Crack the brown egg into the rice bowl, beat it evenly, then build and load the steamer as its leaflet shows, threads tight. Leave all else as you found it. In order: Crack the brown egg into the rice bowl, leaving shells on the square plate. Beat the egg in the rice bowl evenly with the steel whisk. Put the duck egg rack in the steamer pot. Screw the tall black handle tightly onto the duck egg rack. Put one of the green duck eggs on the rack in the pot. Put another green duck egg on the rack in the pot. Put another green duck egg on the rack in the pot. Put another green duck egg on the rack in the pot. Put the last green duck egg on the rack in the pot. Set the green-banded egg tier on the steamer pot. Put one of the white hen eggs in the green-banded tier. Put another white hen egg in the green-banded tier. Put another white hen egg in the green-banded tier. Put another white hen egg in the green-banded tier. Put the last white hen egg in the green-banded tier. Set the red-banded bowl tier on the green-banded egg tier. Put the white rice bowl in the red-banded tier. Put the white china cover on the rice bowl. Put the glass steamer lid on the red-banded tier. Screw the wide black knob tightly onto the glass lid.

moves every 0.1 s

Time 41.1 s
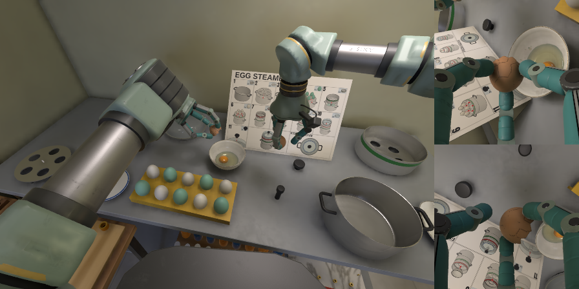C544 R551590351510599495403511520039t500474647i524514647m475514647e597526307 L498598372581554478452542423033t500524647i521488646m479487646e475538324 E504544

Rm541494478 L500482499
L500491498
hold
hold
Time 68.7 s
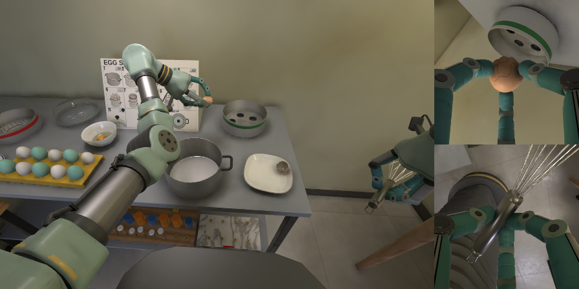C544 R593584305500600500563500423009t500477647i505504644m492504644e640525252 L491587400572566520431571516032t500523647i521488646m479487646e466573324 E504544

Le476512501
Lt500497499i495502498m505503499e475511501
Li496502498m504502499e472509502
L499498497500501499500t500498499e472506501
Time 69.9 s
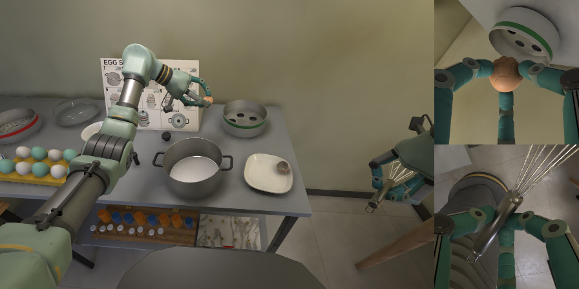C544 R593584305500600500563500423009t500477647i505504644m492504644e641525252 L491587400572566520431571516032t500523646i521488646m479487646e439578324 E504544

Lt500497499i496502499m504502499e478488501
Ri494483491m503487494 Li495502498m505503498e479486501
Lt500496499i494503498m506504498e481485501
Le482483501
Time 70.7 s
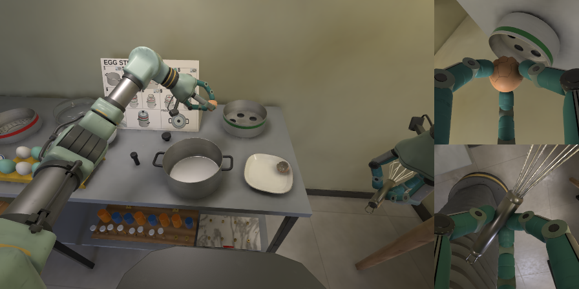C544 R593584305500600500563500423009t500477647i505504644m492504644e641525252 L497590395569569523428569507032t500524646i521488646m479487646e425572323 E504544

L539514467491484505500i496502499
L541514466491484506500m505503498
L541515466491483506500t500496499i494503498m506503498
L542515466490483506500t500495498i493503497m507504497
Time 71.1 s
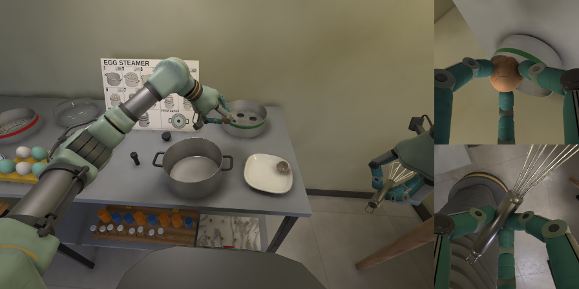C544 R593584305500600500563500423009t500477647i505504644m492504644e641525252 L511595384558576528424563485032t500524647i521488646m479487646e426575323 E504544

L541515466490483506500
L541514467490483506500t500496498i494503498m506503498
L540514467490483507500
L541514467490483506500t500495498i494504497m507504497
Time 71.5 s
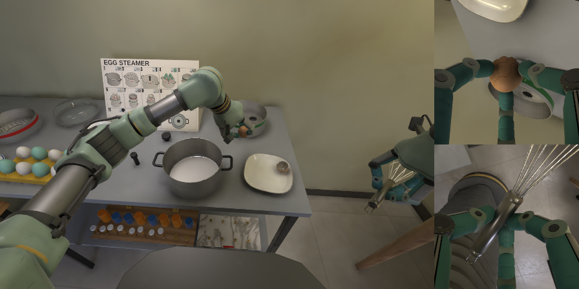C544 R593584305500600500563500423009t500477647i505504644m492504644e640525253 L525601373546584529425554462032t500523646i521488646m479487646e436573325 E504544

L541514467490483506500t500494498i492504497m509505497
L541514467491483506500i491505496m509505496
L540515467491483507500t500493497e551493501
L540515467491483507500t500493498
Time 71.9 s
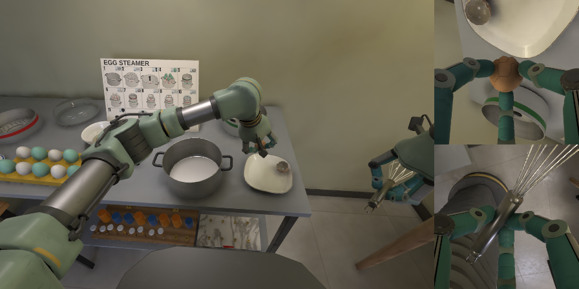C544 R593584305500600500563500423009t500477647i505504644m492504644e640525253 L539607362533590528431543442031t500523646i521489646m479487646e451570327 E504544

L540515467490482506500t500494498i491504497
L540515467490482506500
L538517469491484506500
L529525476494488505500i492503497m507504497
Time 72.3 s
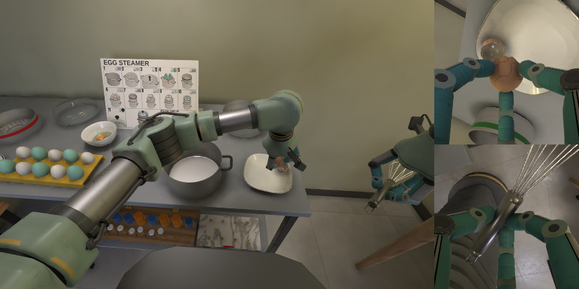C544 R593584305500600500563500423009t500477647i505504644m492504644e640525253 L553613351521595522442530425031t500523646i521489646m479487646e469567325 E504544

L519533484496492503500t500495498i493503497
L507536492m506504498
L502533496t500496499i494503498m506503498
L498526499
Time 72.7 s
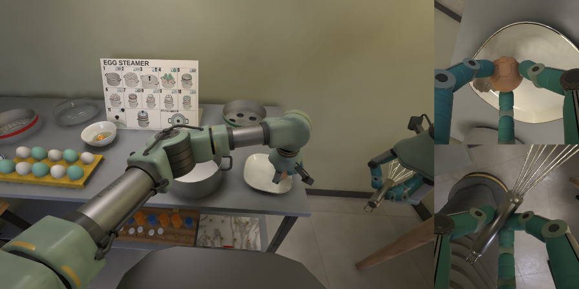C544 R593584305500600500563500423009t500477647i505504644m492504644e640525253 L556626348518596521445527421032t500523646i520488646m479487646e476572321 E504544

L499519499
L499511498i495502498m505503498
Lt500497499i496502499m504502499
Lt500498499i497501499
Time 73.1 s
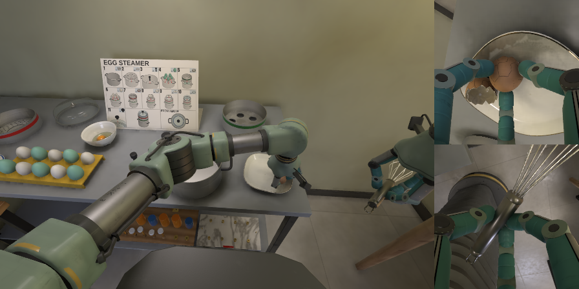C544 R593584305500600500563500423009t500477647i505504644m492504644e640525253 L556630348518596521445527421032t500523647i521488646m479487646e476576320 E504544

Lm503502499
Lt500499499i498501499m503501499
hold
Lt500498499i497502498m504502498
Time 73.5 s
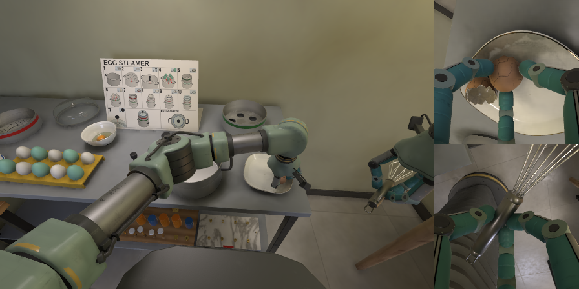C544 R593584305500600500563500423009t500477647i505504644m492504644e640525253 L556630348518596521445528421033t500524646i521488647m479487646e476576320 E504544

L499498500t500496499i495502498m505503498
L499498501500499500500t500495499i494503498m506504498
Lt500494498i492503497m507504497
Lt500495498i493503497
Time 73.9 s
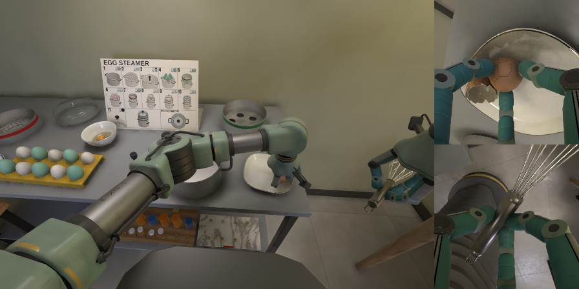C544 R593584305500600500563500423009t500477647i505504644m492504644e640525253 L556630348518596521446527421031t500523646i521488646m479487646e477576320 E504544

Lt500496499i494503498m505503498
Lt500497499i495502498
hold
Lt500497499i496502499m504502499
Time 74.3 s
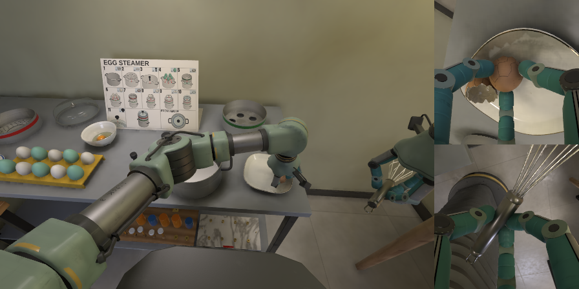C544 R593584305500600500563500423009t500477647i505504644m492504644e640525253 L556630348518596521446527421032t500523647i521488646m479487646e477576320 E504544

hold
Lt500498499i497502499
Lt500499499i498501499m502501499
Lt500501500i500500499m500500499
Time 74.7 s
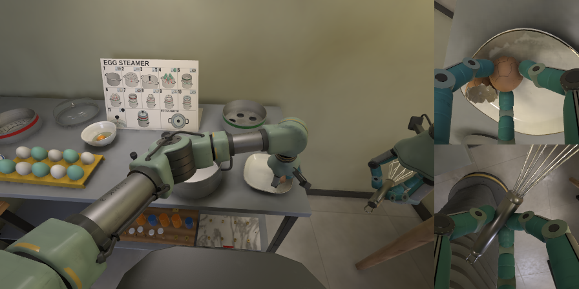C544 R593584305500600500563500423009t500477647i505504644m492504644e640525253 L556630348518596521446527421033t500524646i521488646m478487646e477576320 E504544

Lt500502500i501499500m498499500
Lt500503500i503498500m497499500
Lt500504500i504498500m496498500
Lt500508500i507496500m493496500
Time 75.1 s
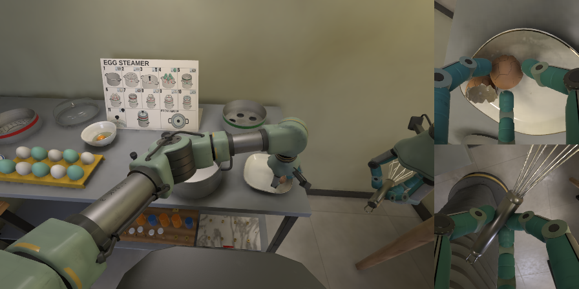C544 R593584305500600500563500423009t500477647i505504644m492504644e640525253 L556630348518596521446527421040t500528646i524486646m475486646e477576320 E504544

Lt500507500m495497500
hold
hold
hold
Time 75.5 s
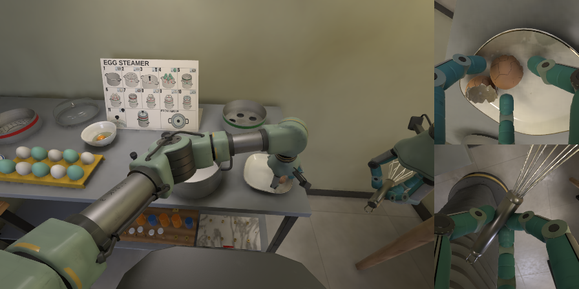C544 R593584305500600500563500423009t500477647i505504644m492504644e640525253 L556630348518596521446527421051t500534646i529484646m471483646e477576320 E504544

L499494499
L499487499
L499474499
L499463499
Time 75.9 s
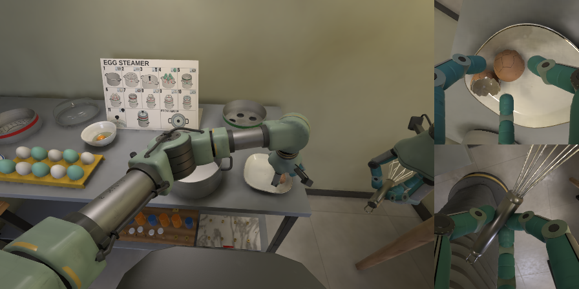C544 R593584305500600500563500423009t500477647i505504644m492504644e640525253 L556625348518596521446527421051t500534646i529484646m471483646e477574321 E504544

L498452506503499497500
L498447515506498493500
L496445532512495486500
L496447548518493480500
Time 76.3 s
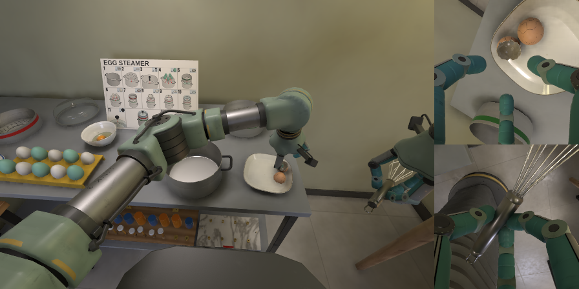C544 R593584305500600500563500423009t500477647i505504644m492504644e640525253 L556610354524593528450536421051t500534646i529484646m471483646e473565324 E504544

L494447558522492475500
L494447561525493473500
L493442556526496473500
L492436548527500474500
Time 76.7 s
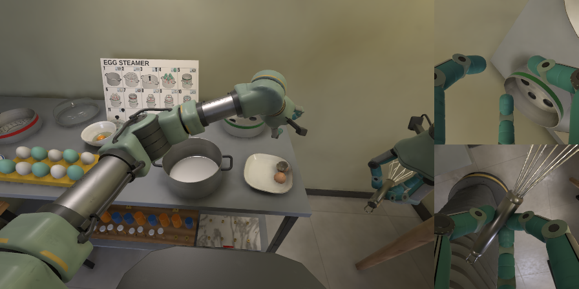C544 R593584305500600500563500423009t500477647i505504644m492504644e640525253 L556591375546571553472568433051t500534646i529484646m471483646e462566326 E504544

L489428536528505475500
L486424526529510477500
L483421512531515479500
L481420498532520481500
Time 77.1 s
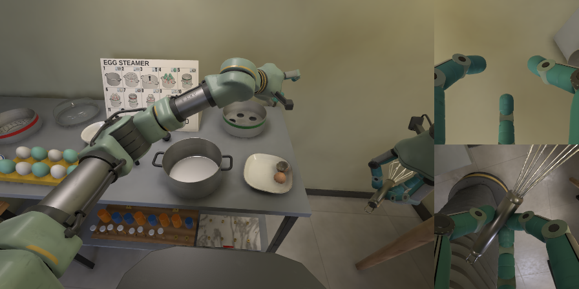C544 R593584305500600500563500423009t500477647i505504644m492504644e640525253 L552561387570530565492594466051t500534646i529484646m471483646e450568327 E504544

L478425480532526485500
L476432464532530490500
L477449460527527495500
L481469466519520498500
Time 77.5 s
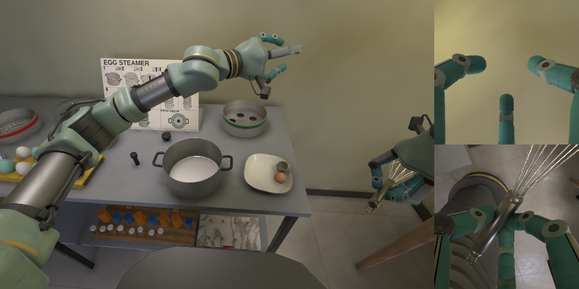C544 R593584305500600500563500423009t500477647i505504644m492504644e640525253 L545538376589501545498600503051t500534646i529484646m471483646e431562327 E504544

L486486474511514500500
L490494478508512502500
L491495478507511503500
L490494478508511503500
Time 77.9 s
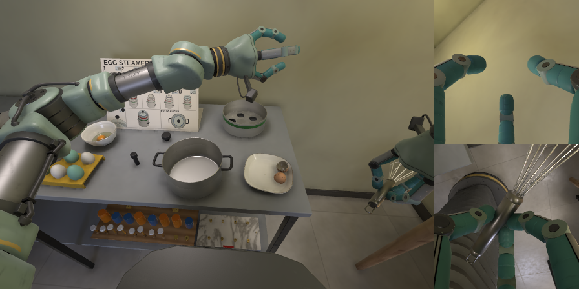C544 R593584305500600500563500422009t500477647i505504644m492504644e640525252 L541536368595499532497599514051t500534646i529484646m471483646e421551325 E504544

L490494477507510502500
L484494476508511503500
L478501467510514507500
L470505458513518511500
